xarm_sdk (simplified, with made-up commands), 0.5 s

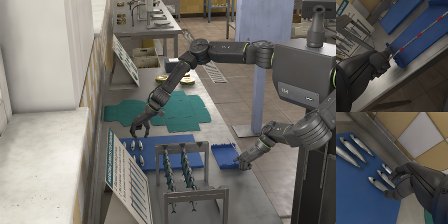R 548 -499 59, 0 0 -100, 88 -47 0, 29, tips 13 18 104, 20 60 105, 5 60 105, -8 34 56, -17 33 50. L 323 -63 0, 0 0 -100, -87 50 0, 0, tips 48 -83 66, 19 -42 57, 4 -42 59, -10 -39 56, -25 -38 51. Base. Camera 1448 952 890, -54 -75 -39, -80 59 -2
right.set_servo_cartesian([547.9, -499.2, 58.9, 180.0, -0.1, 62.0])
right.set_gripper_position(305)
right.move_thumb(12.7, 18.5, 104.2)
right.move_index(20.0, 59.9, 105.0)
right.move_middle(5.2, 60.1, 105.4)
right.move_ring(-8.2, 33.7, 56.0)
right.move_little(-17.3, 32.9, 50.1)
left.set_servo_cartesian([322.9, -62.6, 0.4, 179.9, 0.1, -119.9])
left.set_gripper_position(0)
left.move_thumb(48.0, -83.1, 65.7)
left.move_index(19.0, -41.9, 56.9)
left.move_middle(4.2, -42.0, 58.8)
left.move_ring(-10.1, -39.3, 56.4)
left.move_little(-24.6, -38.0, 51.1)
base.move(0.0, 0.0, 0.0)

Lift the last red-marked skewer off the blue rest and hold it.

right.set_gripper_position(306)
right.move_thumb(12.8, 18.2, 104.3)
right.move_index(20.0, 59.3, 105.0)
right.move_middle(5.3, 60.0, 105.4)
right.move_ring(-8.2, 33.4, 55.7)
right.move_little(-17.8, 33.0, 50.1)
left.set_servo_cartesian([326.7, -64.8, -0.1, 180.0, 0.1, -119.9])
left.move_thumb(45.4, -83.8, 65.5)
left.move_index(19.0, -41.9, 53.6)
left.move_middle(4.2, -42.1, 52.9)
left.move_ring(-10.1, -39.4, 53.0)
left.move_little(-24.6, -38.0, 49.2)
base.move(0.1, 0.1, 0.0)
